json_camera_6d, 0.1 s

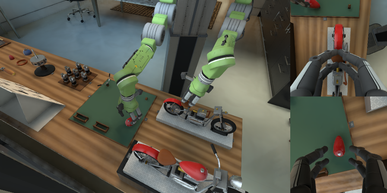R -79 101 742, -2 67 75, 75 50 -43, 52, tips 18 -34 147, 18 34 146, -18 34 146, -18 -34 147. L 201 19 692, -23 58 78, 42 -66 62, 0, tips 19 5 147, 18 -8 147, -18 -5 144, -18 6 144. Base. Camera 689, 2 -66 -75
{"right": {"position": [-0.079, 0.101, 0.742], "rotation": [0.659, -0.552, 0.511, 0.752, 0.503, -0.426], "gripper": 0.052, "thumb": [0.018, -0.034, 0.147], "index": [0.018, 0.034, 0.146], "middle": [-0.018, 0.034, 0.146], "ring": [-0.018, -0.034, 0.147]}, "left": {"position": [0.201, 0.019, 0.692], "rotation": [-0.876, -0.472, 0.096, 0.424, -0.661, 0.619], "gripper": 0.000, "thumb": [0.019, 0.005, 0.147], "index": [0.018, -0.008, 0.147], "middle": [-0.018, -0.005, 0.144], "ring": [-0.018, 0.006, 0.144]}, "base": [0.000, 0.000, 0.000]}

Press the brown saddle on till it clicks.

{"right": {"position": [-0.080, 0.103, 0.742], "rotation": [0.659, -0.553, 0.509, 0.752, 0.503, -0.426], "gripper": 0.053, "thumb": [0.018, -0.034, 0.147], "index": [0.018, 0.034, 0.146], "middle": [-0.018, 0.035, 0.146], "ring": [-0.018, -0.035, 0.146]}, "left": {"position": [0.199, 0.030, 0.711], "rotation": [-0.873, -0.480, 0.085, 0.427, -0.670, 0.607], "gripper": 0.000, "thumb": [0.019, 0.001, 0.145], "index": [0.018, -0.002, 0.144], "middle": [-0.018, -0.004, 0.144], "ring": [-0.018, 0.003, 0.145]}, "base": [0.000, 0.000, 0.000]}
